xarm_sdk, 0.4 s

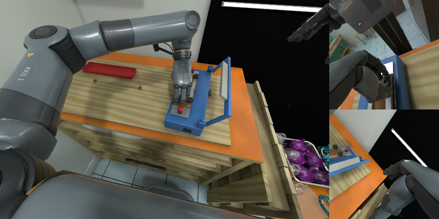R 523 -303 320, 0 0 -100, 97 26 0, 96, tips 17 -13 122, 29 106 123, 6 107 125, -18 107 121. L 478 33 111, 0 -1 -100, 95 30 -1, 27, tips 16 -25 124, 26 -69 124, 6 -68 125, -13 -40 66. Base. Camera 123 14 481, 59 12 -80, 19 -98 0
right.set_servo_cartesian([522.5, -303.3, 320.1, -179.8, 0.2, 105.0])
right.set_gripper_position(850)
right.move_thumb(16.9, -12.8, 121.9)
right.move_index(29.1, 106.0, 123.5)
right.move_middle(5.6, 107.0, 124.6)
right.move_ring(-18.0, 106.9, 121.1)
left.set_servo_cartesian([478.4, 32.8, 111.3, -179.7, 0.4, 107.4])
left.set_gripper_position(235)
left.move_thumb(16.4, -25.5, 123.6)
left.move_index(25.5, -68.7, 124.2)
left.move_middle(5.6, -68.4, 124.6)
left.move_ring(-13.1, -40.5, 66.4)
base.move(0.0, 0.0, 0.0)

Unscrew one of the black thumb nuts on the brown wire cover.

right.set_servo_cartesian([522.2, -303.1, 320.3, -179.8, 0.2, 105.0])
right.move_thumb(16.8, -12.7, 121.9)
right.move_index(29.1, 105.9, 123.5)
right.move_ring(-18.0, 106.8, 121.1)
left.set_servo_cartesian([478.3, 33.0, 111.4, -179.8, 0.3, 107.4])
left.set_gripper_position(142)
left.move_thumb(17.4, -28.4, 123.6)
left.move_index(25.3, -62.0, 125.2)
left.move_middle(5.6, -58.9, 124.6)
left.move_ring(-13.2, -40.5, 65.9)
